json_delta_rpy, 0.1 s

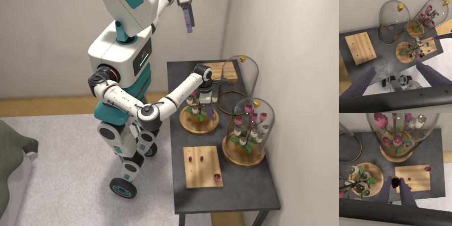R 518 -79 267, 21 4 -98, 19 -98 0, 24. L 281 325 446, 33 -27 -90, 18 -92 34, 128. Base. Camera 677 -1008 1336, -24 61 -75, 93 36 -1

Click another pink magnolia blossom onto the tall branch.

{"right": {"position": {"x": -5.4, "y": 22.6, "z": 11.8}, "grip": 0.15}}
